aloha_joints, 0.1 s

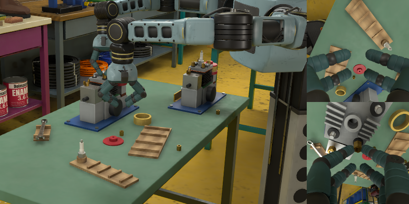R joints 91 52 -95 88 101 -73 -131, 543 -217 187, 7 28 -96, -97 26 0, 10, tips 18 -13 131, 19 13 131, -19 11 130, -19 -11 130. L joints 97 36 -101 82 -84 84 40, 545 179 191, 0 0 -100, 100 -10 0, 19, tips 19 18 109, 19 -18 109, -19 -18 109, -19 18 109. Torso joints 712. Base. Camera 764 1457 648, -22 -92 -32, -97 22 3
[1.689, 0.626, -1.764, 1.427, -1.461, 1.458, 0.690, 0.17, 0.019, 0.018, 0.109, 0.019, -0.018, 0.109, -0.019, -0.018, 0.109, -0.019, 0.018, 0.109, 1.584, 0.905, -1.652, 1.534, 1.772, -1.272, -2.289, 0.09, 0.018, -0.013, 0.131, 0.019, 0.013, 0.131, -0.019, 0.011, 0.130, -0.019, -0.011, 0.130, 0.712, 0.000, 0.000, 0.000]

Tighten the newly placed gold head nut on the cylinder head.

[1.689, 0.626, -1.764, 1.428, -1.462, 1.458, 0.691, 0.17, 0.019, 0.018, 0.109, 0.019, -0.018, 0.108, -0.019, -0.018, 0.109, -0.019, 0.017, 0.109, 1.595, 0.928, -1.664, 1.588, 1.710, -1.227, -2.023, 0.00, 0.018, -0.005, 0.127, 0.019, 0.000, 0.126, -0.019, 0.001, 0.126, -0.019, -0.001, 0.126, 0.712, 0.000, 0.000, 0.001]
